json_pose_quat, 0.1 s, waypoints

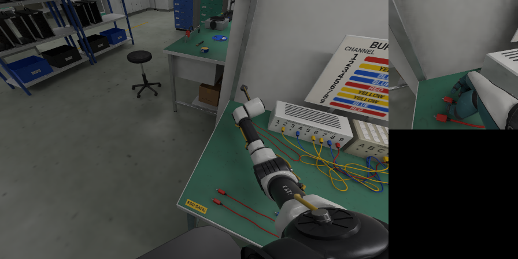R 599 -598 860, 58 6 -81, 11 -99 0, 14, tips 15 26 124, 15 67 125, 6 44 74, -10 40 66, -21 39 59. Base. Head -25 44. Camera 88 -40 1435, 62 -30 -73, -42 -91 2
{"arm": {"position": [0.599, -0.598, 0.860], "rotation": [0.017, -0.950, -0.053, -0.306], "gripper": 0.014, "thumb": [0.015, 0.026, 0.124], "index": [0.015, 0.067, 0.125], "middle": [0.006, 0.044, 0.074], "ring": [-0.010, 0.040, 0.066], "little": [-0.021, 0.039, 0.059]}, "base": [0.000, 0.000, 0.000], "head": [-0.437, 0.769]}

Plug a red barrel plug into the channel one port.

{"arm": {"position": [0.608, -0.600, 0.837], "rotation": [0.019, -0.949, -0.060, -0.308], "ring": [-0.010, 0.041, 0.065]}, "head": [-0.419, 0.768]}
